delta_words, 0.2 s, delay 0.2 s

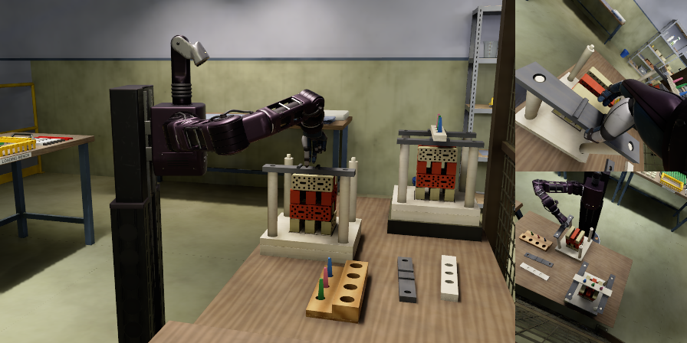R 151 293 1506, -2 100 0, 28 0 96, 53, tips 13 6 105, 19 72 105, 5 72 105, -8 34 54, -17 32 48. Base. Camera 586, 0 21 98, 100 0 0

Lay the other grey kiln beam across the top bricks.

R left 2 up 26 near 10 cw 13 close 1t500501500i500500500m500500500r500499502l500500501 B500500500
